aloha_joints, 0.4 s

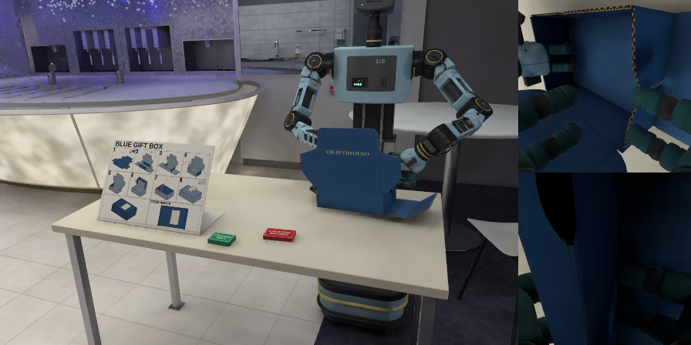R joints 27 15 -48 82 26 -95 -35, 440 -115 -2, -2 -10 -99, 21 97 -10, 4, tips 19 -7 107, 19 14 105, -19 14 106, -19 -6 106. L joints 40 37 -47 78 95 -79 -81, 485 122 124, -16 -67 -72, 15 71 -69, 36, tips 19 26 110, 19 -26 111, -19 -26 111, -19 26 110. Torso joints 767. Base. Camera 1901 187 612, -88 -35 -32, -35 94 -4
[0.707, 0.648, -0.828, 1.355, 1.658, -1.387, -1.413, 0.32, 0.019, 0.026, 0.110, 0.019, -0.026, 0.111, -0.019, -0.026, 0.111, -0.019, 0.026, 0.110, 0.466, 0.264, -0.842, 1.428, 0.450, -1.655, -0.617, 0.04, 0.019, -0.007, 0.107, 0.019, 0.014, 0.105, -0.019, 0.014, 0.106, -0.019, -0.006, 0.106, 0.767, 0.000, 0.000, 0.000]

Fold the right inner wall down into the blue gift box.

[0.553, 0.920, -0.758, 1.483, 1.747, -1.309, -1.449, 0.32, 0.019, 0.026, 0.110, 0.019, -0.026, 0.111, -0.019, -0.026, 0.111, -0.019, 0.027, 0.110, 0.478, 0.284, -0.868, 1.436, 0.472, -1.634, -0.727, 0.00, 0.019, -0.001, 0.102, 0.019, 0.005, 0.099, -0.019, 0.006, 0.100, -0.019, 0.004, 0.098, 0.768, 0.000, 0.000, 0.000]
